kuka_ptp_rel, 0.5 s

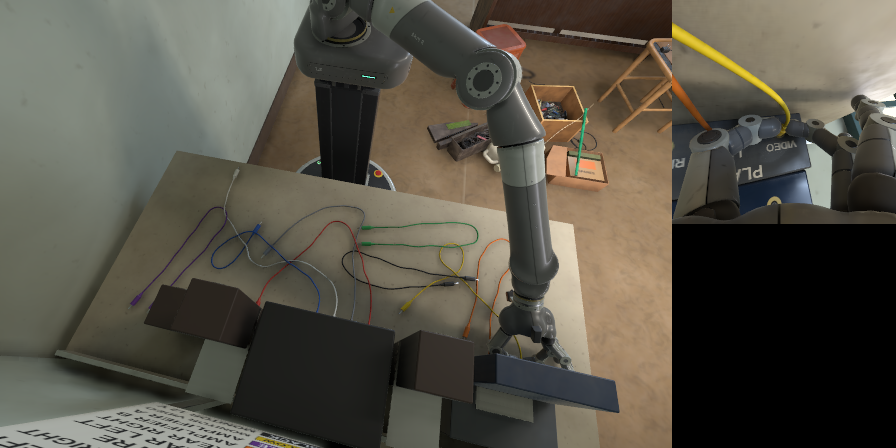R joints -62 91 -31 48 -13 11 -17, 698 598 22, 66 26 -71, -17 97 20, 3, tips 0 -16 158, 30 96 176, 0 11 159, -30 94 176. Torso joints 897. Base. Camera 817 157 863, -42 -10 -90, -22 98 0

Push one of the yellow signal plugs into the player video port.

PTP_REL {A1 -1.05, A2 -0.25, A3 -0.74, A4 1.39, A5 0.39, A6 -0.75, A7 1.08}
GRIP(3.7)
SET_thumb({thumb_x 0.0, thumb_y -18.5, thumb_z 8.4})
SET_index({index_x 0.0, index_y 20.4, index_z -11.4})
SET_middle({middle_x 0.0, middle_y 26.2, middle_z 12.2})
SET_ring({ring_x 0.0, ring_y 20.5, ring_z -11.3})
SET_base({forward 0.2, left 0.0, turn_left -0.04})
